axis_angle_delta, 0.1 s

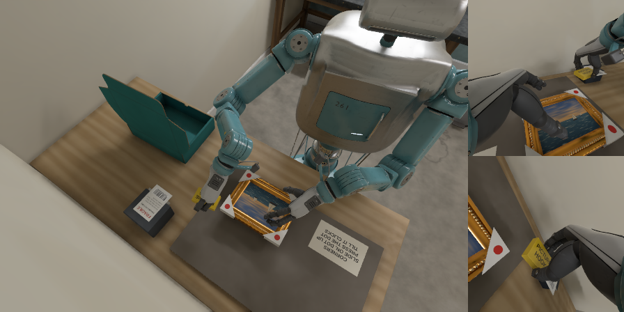R 593 -349 145, 2 -37 -93, 100 -2 3, 46, tips 15 16 125, 21 76 126, 4 77 125. L 526 -134 157, -7 -67 -74, -98 18 -7, 96, tips 15 12 123, 21 -104 125, 4 -107 125. Base. Camera 850 -132 922, -48 -22 -85, -40 92 -1

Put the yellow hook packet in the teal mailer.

right position: -5.1 -1.6 3.6; rotation: 0.10 0.91 -0.40 0.6; gripper: 3.1; thumb: 0.1 0.7 0.0; index: 0.0 -0.5 -0.1; middle: 0.0 -0.3 0.0
left position: 0.0 0.0 0.0; rotation: 0.40 -0.61 0.69 0.1; thumb: -0.1 0.0 0.1; index: 0.0 -0.1 0.0; middle: 0.0 0.0 0.0
